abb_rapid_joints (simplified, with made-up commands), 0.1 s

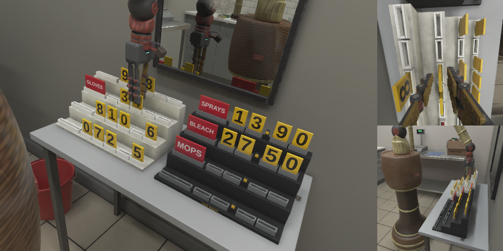R joints -25 39 35 73 1 33 -81, 610 272 915, 0 1 -100, -96 -26 -1, 30. Torso joints 389. Base. Camera 131 -399 1272, 65 58 -49, 71 -69 13
MoveAbsJ [-24.9,38.7,35.1,72.6,1.0,32.9,-81.3], v10, fine, tool0;
g_MoveTo 30.0;
Set_torso [388.7];
Set_base [0.0,0.0,0.0];

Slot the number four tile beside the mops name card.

MoveAbsJ [-24.9,38.9,35.2,72.5,1.0,32.5,-81.3], v40, fine, tool0;
g_MoveTo 18.8;
